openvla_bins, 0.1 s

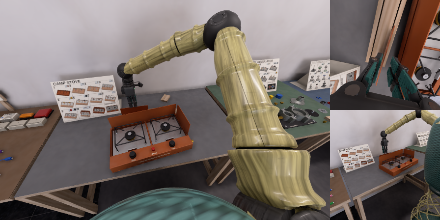R -217 -45 819, 0 73 68, 20 67 -72, 24. Base. Head -18 43. Camera 695, 0 -74 -68

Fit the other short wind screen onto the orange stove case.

128 133 132 128 128 128 55 128 128 128 128 128
